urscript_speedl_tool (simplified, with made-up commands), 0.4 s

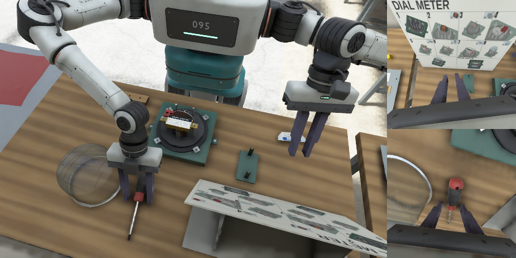R -149 686 215, -6 91 -42, 99 0 -13, 56. L 259 511 274, -2 92 -38, -100 0 6, 22. Base. Camera 1586, 1 84 54, 100 -1 0

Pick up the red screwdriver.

right: speedl(in_tool([0.002, 0.000, 0.002, 0.00, 0.00, 0.00]), a=5)
right: rq_move(224)
left: speedl(in_tool([0.000, 0.000, 0.000, 0.00, 0.00, 0.00]), a=5)
left: rq_move(210)
set_base([0.000, 0.000, 0.000])
